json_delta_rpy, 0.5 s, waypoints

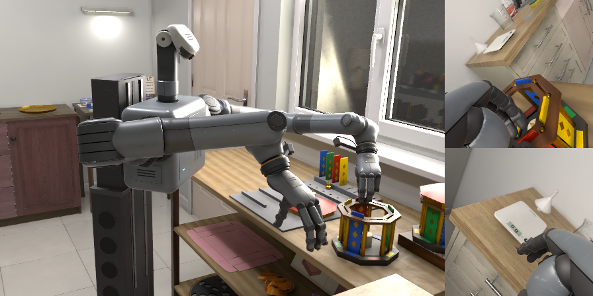R 500 -328 227, 0 0 -100, 85 -53 0, 96, tips 17 -13 122, 29 106 123, 6 107 125, -18 107 121. L 637 142 149, 3 -7 -100, -23 97 -8, 16, tips 17 -31 123, 25 -64 124, 6 -63 125, -13 -41 61. Base. Camera 601 -1248 665, -28 92 -27, 96 29 2

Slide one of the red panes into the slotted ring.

{"right": {"position": {"x": 0.2, "y": 0.3, "z": 0.0}}, "left": {"position": {"x": -0.3, "y": 1.1, "z": 10.5}, "grip": 0.26, "thumb": {"thumb_x": 0.0, "thumb_y": 7.4, "thumb_z": 1.0}, "index": {"index_x": 0.3, "index_y": -1.1, "index_z": 0.0}, "middle": {"middle_x": 0.0, "middle_y": -1.4, "middle_z": 0.1}, "ring": {"ring_x": 0.0, "ring_y": 1.0, "ring_z": 4.9}}}
